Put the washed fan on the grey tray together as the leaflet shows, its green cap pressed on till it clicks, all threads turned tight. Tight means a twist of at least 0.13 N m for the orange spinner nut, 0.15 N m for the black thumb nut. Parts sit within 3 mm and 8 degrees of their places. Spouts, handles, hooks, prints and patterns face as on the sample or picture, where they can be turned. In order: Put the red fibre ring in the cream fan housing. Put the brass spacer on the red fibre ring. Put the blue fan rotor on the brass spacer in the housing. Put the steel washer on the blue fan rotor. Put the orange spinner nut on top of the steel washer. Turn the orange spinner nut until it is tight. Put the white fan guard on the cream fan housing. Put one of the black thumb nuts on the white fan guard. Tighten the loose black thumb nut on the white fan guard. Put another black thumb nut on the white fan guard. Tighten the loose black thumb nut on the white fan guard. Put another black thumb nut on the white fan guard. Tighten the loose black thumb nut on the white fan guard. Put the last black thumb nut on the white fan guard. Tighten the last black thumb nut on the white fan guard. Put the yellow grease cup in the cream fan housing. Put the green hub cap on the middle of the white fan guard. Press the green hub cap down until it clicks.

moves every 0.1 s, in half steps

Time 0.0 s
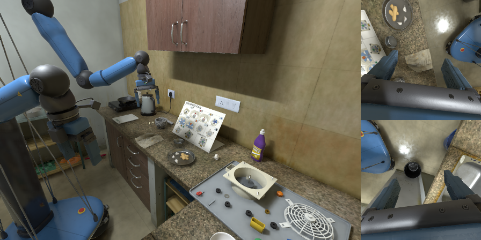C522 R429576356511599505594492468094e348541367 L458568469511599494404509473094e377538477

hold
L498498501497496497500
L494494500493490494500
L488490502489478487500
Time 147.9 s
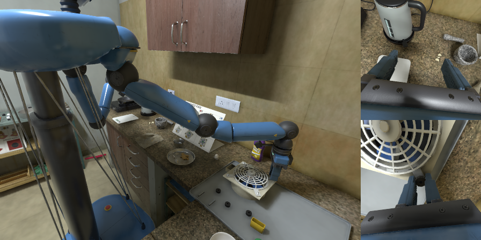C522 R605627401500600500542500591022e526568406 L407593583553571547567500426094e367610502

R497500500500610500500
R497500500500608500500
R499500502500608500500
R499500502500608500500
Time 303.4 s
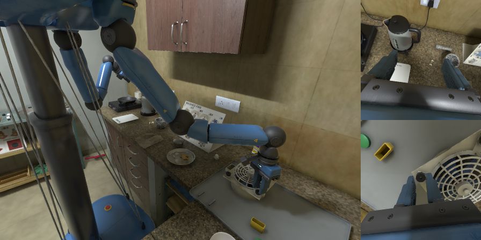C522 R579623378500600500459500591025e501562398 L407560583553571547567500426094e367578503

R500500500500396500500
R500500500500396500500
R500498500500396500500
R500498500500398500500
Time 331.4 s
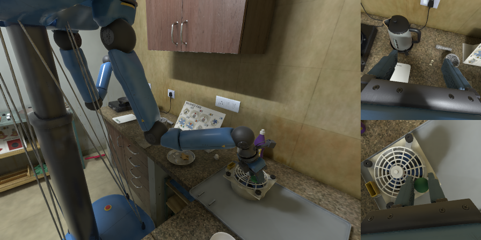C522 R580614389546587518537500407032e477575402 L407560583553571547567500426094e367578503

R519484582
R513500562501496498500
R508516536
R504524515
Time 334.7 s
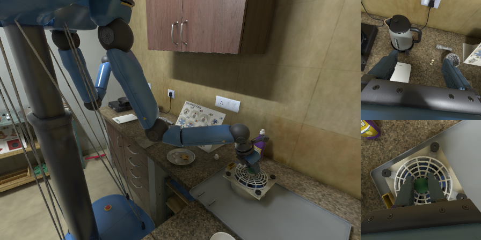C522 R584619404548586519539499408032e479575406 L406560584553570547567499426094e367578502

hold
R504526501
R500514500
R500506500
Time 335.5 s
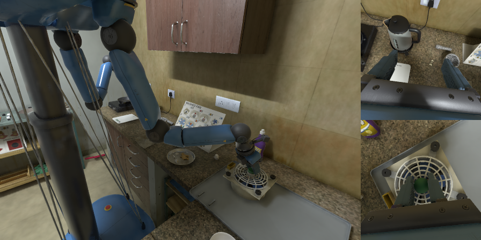C522 R584619404546587519539500408031e478576406 L407560583553571547567500426094e367578503

hold
hold
R498494499
R498488499
R498486499
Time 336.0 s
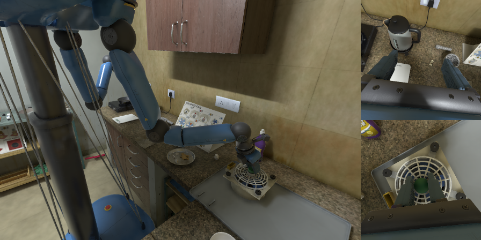C522 R584618404546587519539500408031e478575406 L407560583553571547567500426094e367578503

R500488500
R500496500
R500504500
R500508500
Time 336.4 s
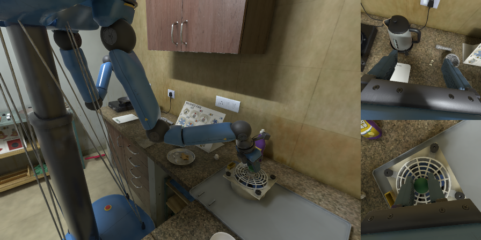C522 R583617404546587519539500408031e478575406 L407560583553571547567500426094e367578503

R500510500
R500510500
R500508500
R498506499
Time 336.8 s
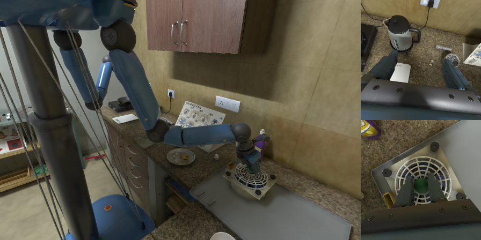C522 R584618404546587520539500408031e478575406 L407560583553571547567500426094e367578503

hold
hold
hold
R500506500
R502514501
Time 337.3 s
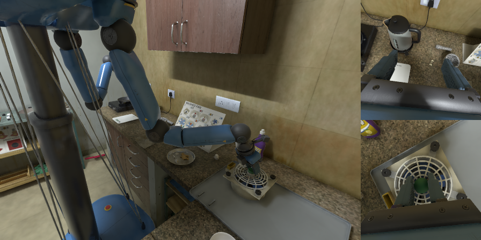C522 R584619404546586520539500408031e478575406 L407560583553571547567500426094e367578503

R503520502
R506528502
R506534502
R506540502
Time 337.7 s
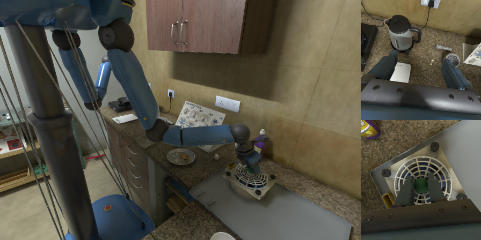C522 R584619404547586520539499408031e479575406 L406560584553570547567499426094e367578502

hold
R506540502
hold
hold
R504526501
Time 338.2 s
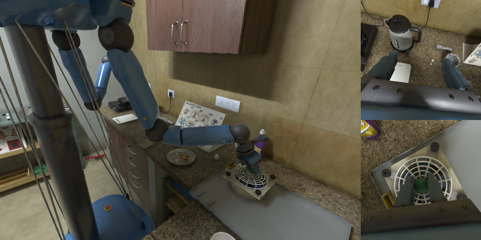C522 R584619404547586520539499408031e479575406 L406561584553570547567499426094e367578502

R500514500
R500506500
R500502500
R500500500
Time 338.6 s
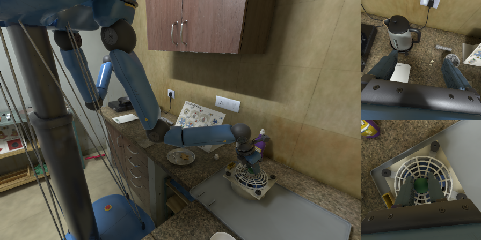C522 R584619404546587520539500408031e478576406 L408560583553571547567500426094e367578503

R500498500
hold
hold
hold
R498494499
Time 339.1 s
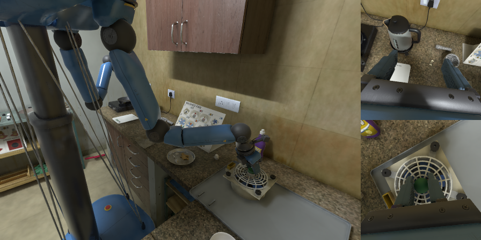C522 R584619404546587519539500408031e478575406 L408560583553571547567500426094e367578503

R498488499
R498486499
R500488500
hold
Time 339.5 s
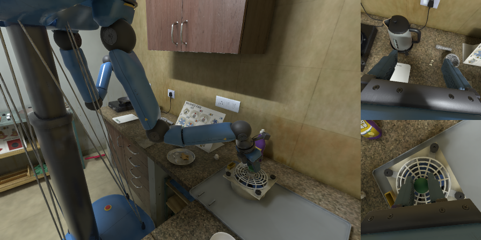C522 R583616404546587519539500408031e478575406 L407560583553571547567500426094e367578503

R500502500
R500508500
R500512500
R500510500
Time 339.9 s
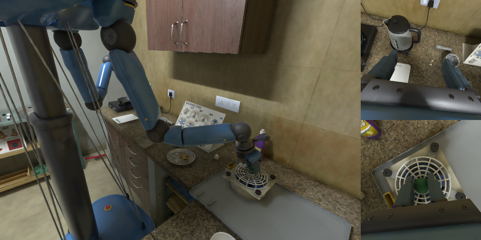C522 R584618404546587519539500408031e478575406 L407560583553571547567500426094e367578503

R498508499
R498506499
hold
hold
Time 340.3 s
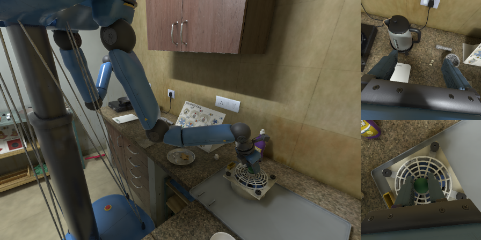C522 R584619404546586520539500408031e478575406 L407560584553570547567500426094e367578503

hold
R500508500
R502514501
R503520502
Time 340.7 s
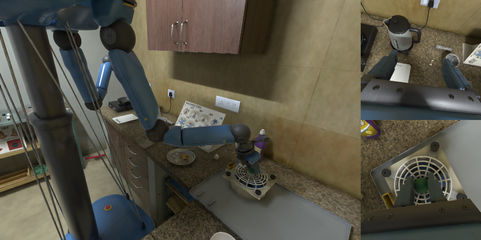C522 R584619404547586520539500408031e478575406 L407560583553570547567500426094e367578503

R506528502
R506534502
R506540502
R508548503
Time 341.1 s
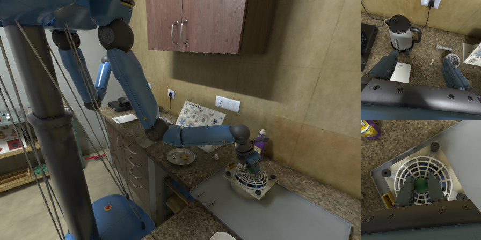C522 R584619404548586520539499408031e479575406 L406560584553570547567499426094e367578502

R509554504
hold
hold
hold
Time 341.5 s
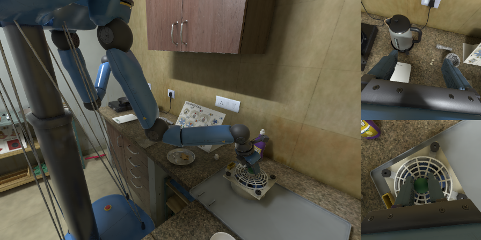C522 R584619404548586520539499408031e479575406 L405561583553570547567499426094e367578502

R506536502 L516498499
R502518501
R500508500
R500502500
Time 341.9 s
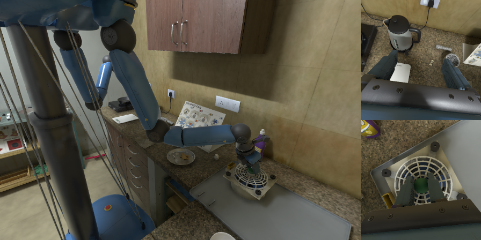C522 R584619404546586520540500408031e478576406 L407561583553571547567500426094e367578503

R500500500
hold
R500500500
hold
hold
